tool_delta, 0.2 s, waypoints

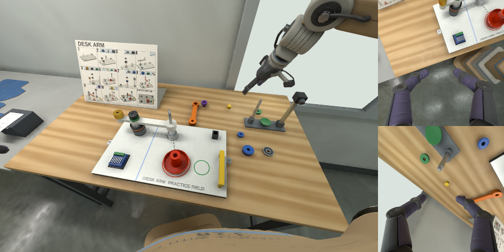R 260 321 488, -5 90 43, -83 20 -52, 61, tips 0 -39 146, 0 39 146. L -421 244 167, 13 95 27, 89 0 -45, 50, tips 0 34 146, 0 -33 147. Base. Head -13 49. Camera 1322, 0 75 66, 100 0 0

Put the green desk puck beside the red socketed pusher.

R516493510499505529501t500500500i500500500 L500500500500500500499t500501500i500500500
